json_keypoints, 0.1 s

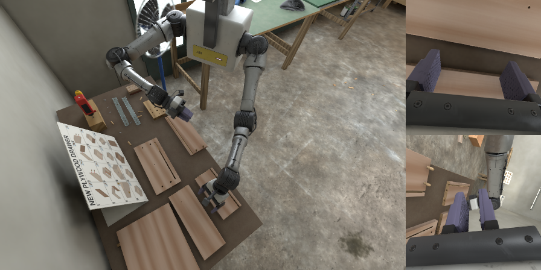R 477 71 980, -3 90 -43, -28 40 87, 19. L 753 317 823, 44 -24 -87, -48 -88 -1, 90. Base. Camera 962 341 1700, -50 -19 -85, -43 90 5
{"right": {"points": [480.9, -37.1, 1031.5, 482.5, 63.5, 963.5, 471.8, 79.1, 997.1]}, "left": {"points": [699.9, 345.4, 927.0, 726.3, 268.7, 822.8, 779.3, 365.0, 823.4]}, "base": [0.0, 0.0, 0.000]}

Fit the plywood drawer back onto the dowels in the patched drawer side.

{"right": {"points": [481.1, -37.2, 1031.7, 482.7, 63.5, 963.6, 472.0, 79.0, 997.3]}, "left": {"points": [707.1, 341.8, 913.0, 733.6, 265.2, 808.8, 786.6, 361.5, 809.5]}}
